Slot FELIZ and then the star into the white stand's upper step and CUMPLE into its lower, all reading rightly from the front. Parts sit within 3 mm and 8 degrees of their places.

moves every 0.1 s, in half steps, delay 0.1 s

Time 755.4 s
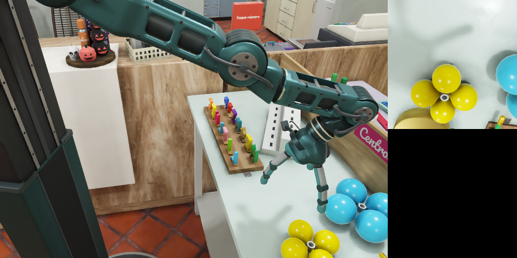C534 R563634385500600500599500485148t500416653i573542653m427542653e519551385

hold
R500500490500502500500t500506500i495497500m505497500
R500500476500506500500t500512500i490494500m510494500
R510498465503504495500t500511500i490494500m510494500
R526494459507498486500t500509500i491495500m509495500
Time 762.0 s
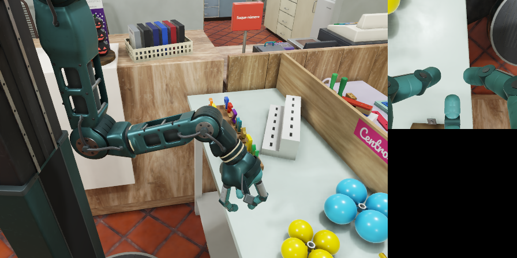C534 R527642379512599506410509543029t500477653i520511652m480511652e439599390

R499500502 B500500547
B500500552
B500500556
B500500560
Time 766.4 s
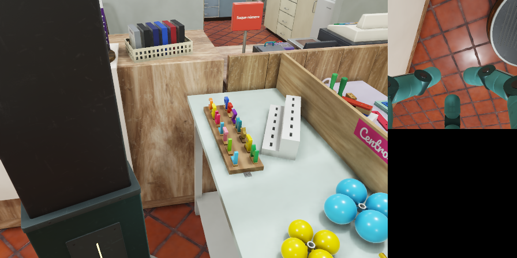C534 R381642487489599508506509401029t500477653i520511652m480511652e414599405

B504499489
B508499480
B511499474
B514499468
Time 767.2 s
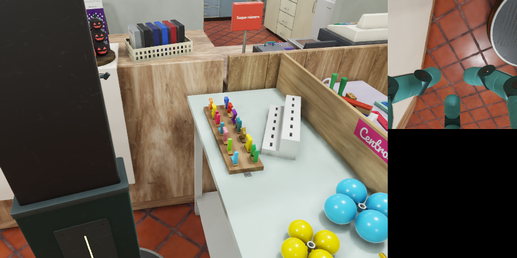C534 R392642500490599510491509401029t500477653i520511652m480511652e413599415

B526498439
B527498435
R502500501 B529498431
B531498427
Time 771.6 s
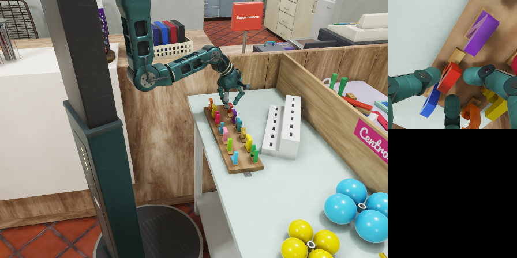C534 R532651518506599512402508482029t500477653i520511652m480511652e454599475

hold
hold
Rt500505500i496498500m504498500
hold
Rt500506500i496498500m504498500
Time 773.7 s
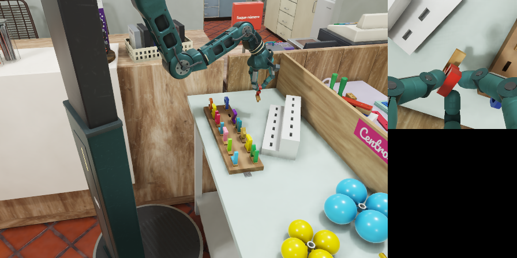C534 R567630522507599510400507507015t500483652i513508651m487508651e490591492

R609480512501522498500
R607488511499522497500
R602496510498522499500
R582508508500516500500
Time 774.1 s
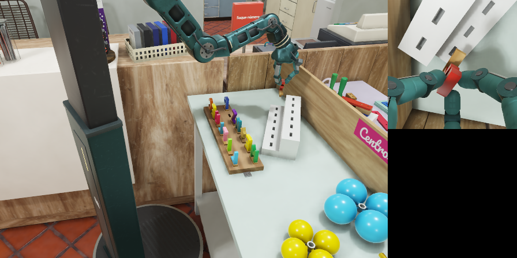C534 R588627524508599509402506521015t500483652i513508651m487508651e505581497

R545520505501510498500
R516522501
hold
R500502500
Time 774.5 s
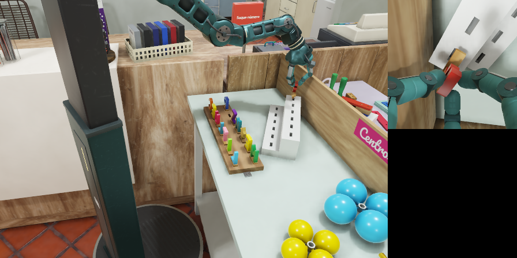C534 R599630525509599508405506529015t500483652i513508651m487508651e516570501

hold
hold
R502504501499502497500
R502506501499502494500
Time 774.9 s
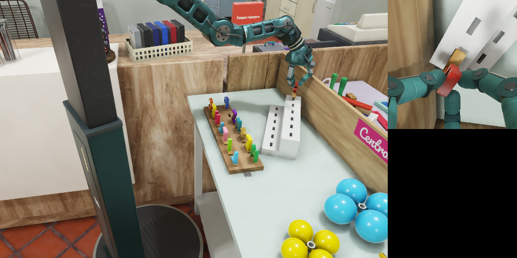C534 R599630525509599508405507529015t500483652i513508651m487508651e516570501

R500506500
R498504499
R498506499
R500510500
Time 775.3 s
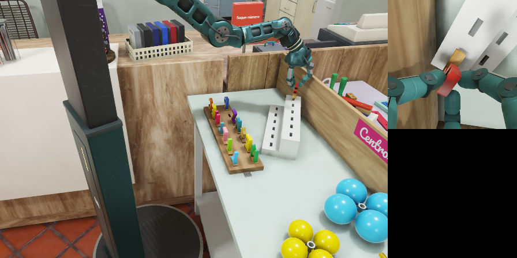C534 R600631525512599507405509530015t500483652i513508651m487508651e515571501

R502512501
R502512501
R500512500
R500512500
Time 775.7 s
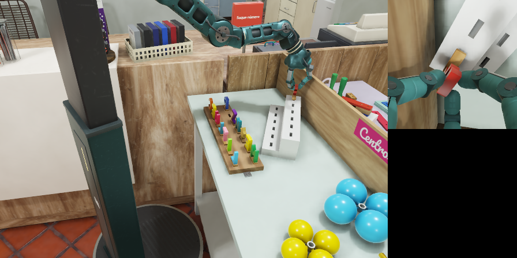C534 R600634525512599507405509530015t500483652i513508651m487508651e515571501

hold
hold
R498502499
hold
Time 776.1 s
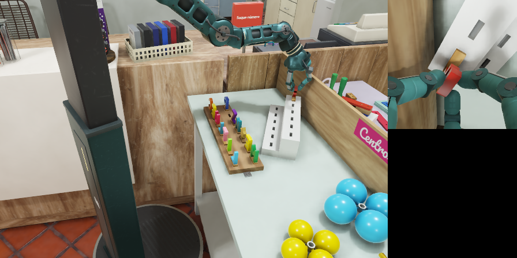C534 R600635525512599508405509530015t500483652i513508651m487508651e516570501

hold
Rt500503499i499500500m501500500
R500500500t500498500i504502501m496502501
Rt500495500i507504501m493504501
Rt500495500i507504501m493504501
Rt500496500i505503501m495503501
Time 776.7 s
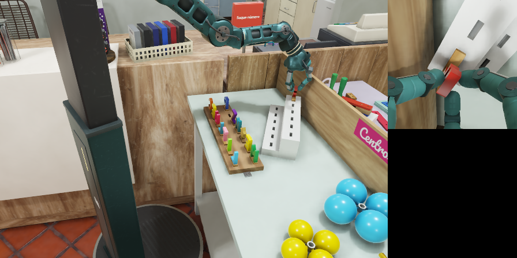C534 R600635525512599507405509530021t500480652i516509651m484509652e516571501

Ri502501501m498501501
R500498500
R500494500
R495482497500504500500
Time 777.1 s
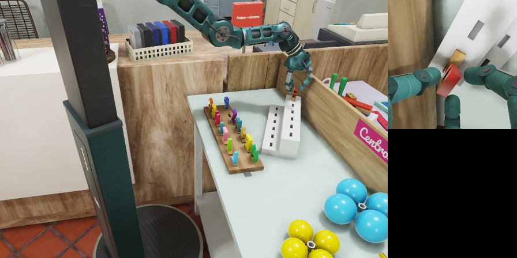C534 R600635525512599507405509530030t500476652i520512653m480512653e515571501

R489470488500510500500
R467462463499526502500
R444464437498544503500
R428470421498558503500
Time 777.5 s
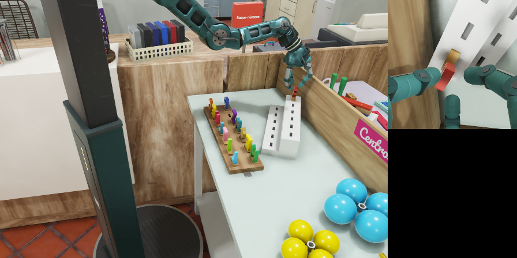C534 R597629521512599506408509539030t500476652i520512653m480512653e512574499

R423478415496562502500
R422486412497564501500
R422492412497566501500
R422496412496566499500
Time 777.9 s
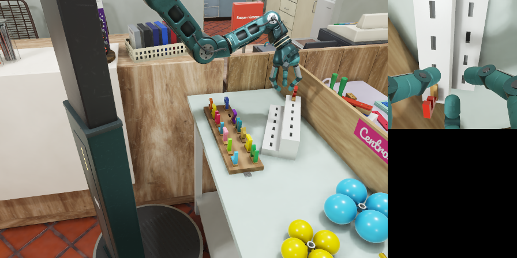C534 R579624501513599499438509578030t500476652i520512653m480512653e499586492

R422502409497564498500
R422508409498564496500
R421514411498564492500
R422522412500564486500
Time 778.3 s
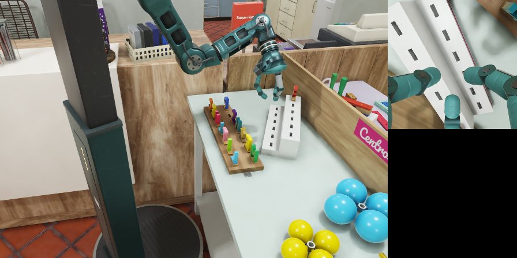C534 R564624484514599492475511596030t500476652i520512653m480512653e492591487

R424534416501560481500
R432552423500556486500
R441568435498548492500
R464582458497532505500
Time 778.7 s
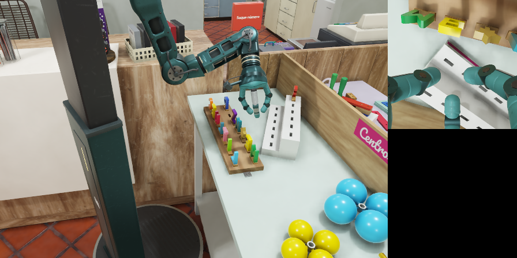C534 R549631466521597486521510597030t500476652i520512653m480512653e478596480

R485588480497516515500
R497570493
R501546498499502504500
R500520500
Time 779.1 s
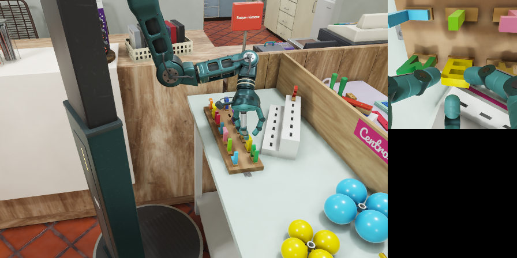C534 R543648460513597481535513593030t500476652i520512653m480512653e477597479

hold
hold
hold
R502500501t500502500i497498500m503498500
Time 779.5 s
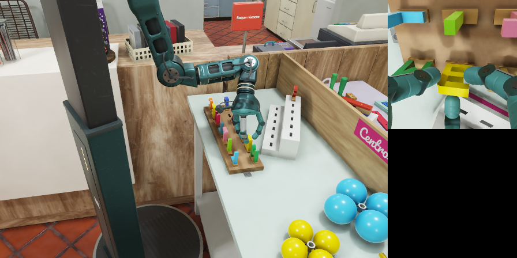C534 R543651459512597481536513592030t500476652i520512653m480512653e477597479

Rt500505500i495497500m505497500
hold
Rt500505500i496497499m505497499
Rt500501500m503499499
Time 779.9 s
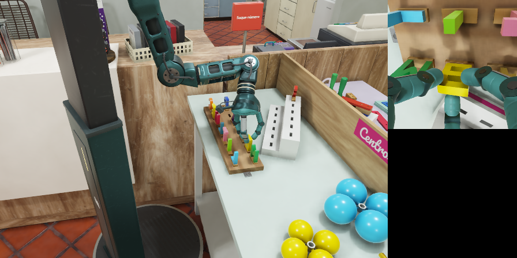C534 R543651460512597481536514592022t500480652i517510653m483510653e477597479

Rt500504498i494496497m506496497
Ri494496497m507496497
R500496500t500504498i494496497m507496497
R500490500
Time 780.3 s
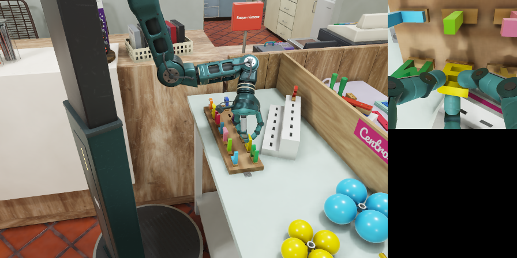C534 R543651460512597481536514592016t500483651i513507651m485509652e477597479

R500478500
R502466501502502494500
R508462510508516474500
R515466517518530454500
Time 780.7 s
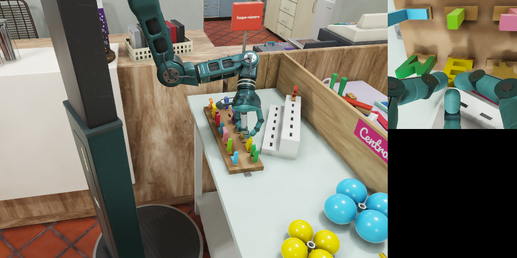C534 R544646460514597482536512592008t500486650i509505650m490506650e477597479

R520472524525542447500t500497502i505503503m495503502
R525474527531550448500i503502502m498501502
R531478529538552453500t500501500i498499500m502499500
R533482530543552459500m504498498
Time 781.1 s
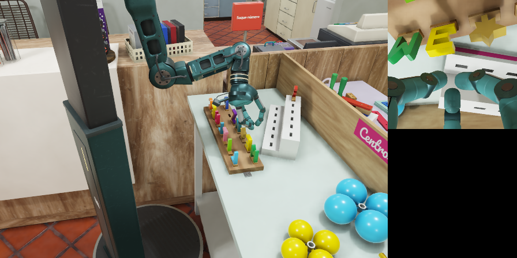C534 R549640465544589489560480577012t500484652i511507651m489507651e470598478

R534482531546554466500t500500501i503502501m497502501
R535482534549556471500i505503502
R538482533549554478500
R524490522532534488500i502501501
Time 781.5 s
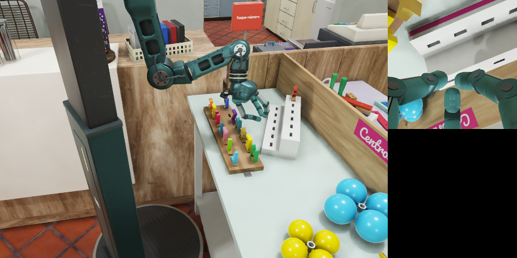C534 R556635472563577495574443536012t500484652i512507651m488507651e470598477

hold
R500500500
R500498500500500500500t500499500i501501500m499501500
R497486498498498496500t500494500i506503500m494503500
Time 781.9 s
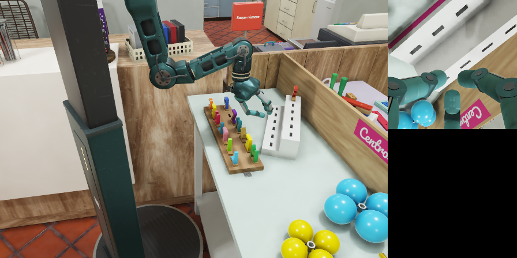C534 R560634475566575496574435516015t500484653i514508652m486508652e471598477

R493466495494492488500t500493500i506504500m494504500
R481460485480476491500
R469464474462460498500
R465482466453450511500
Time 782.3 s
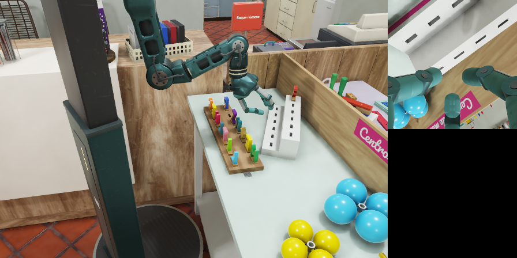C534 R557627473570571497568434532029t500477653i519511652m481511652e466599477

R465504466451448525500
R468520466455450537500
R470532469459450545500
R475542473466452552500
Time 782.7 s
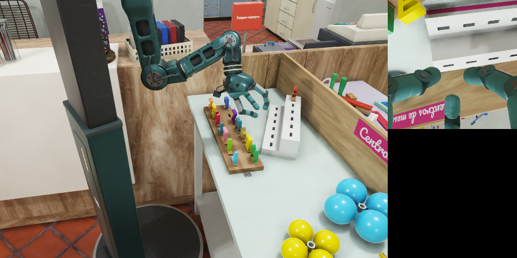C534 R549629465556582496557465574030t500477653i520511652m480512652e466599477

R480550476473456559500
R485562480482464558500
R489578488489474551500
R493572493494484533500
